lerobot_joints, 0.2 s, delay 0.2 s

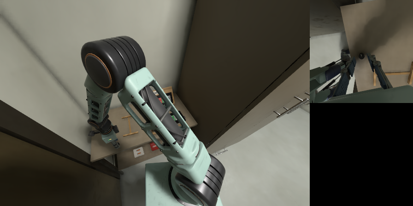R joints -48 40 11 114 -15 28 -44, 269 366 44, -1 -1 -100, 92 40 -1, 44. Torso joints 371. Base. Camera -2 130 725, 66 -4 -75, -7 -100 0
{"j1.pos": -47.6, "j2.pos": 39.9, "j3.pos": 11.1, "j4.pos": 114.3, "j5.pos": -14.8, "j6.pos": 27.9, "j7.pos": -44.1, "grip.pos": 32, "t1.pos": 371.1, "forward.pos": 0.0, "left.pos": 0.0, "turn_left.pos": 0.0}

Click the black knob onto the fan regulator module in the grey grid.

{"j1.pos": -48.2, "j2.pos": 42.3, "j3.pos": 10.3, "j4.pos": 113.9, "j5.pos": -15.5, "j6.pos": 25.8, "j7.pos": -43.5, "grip.pos": 3, "t1.pos": 371.2, "forward.pos": 0.0, "left.pos": 0.0, "turn_left.pos": 0.0}
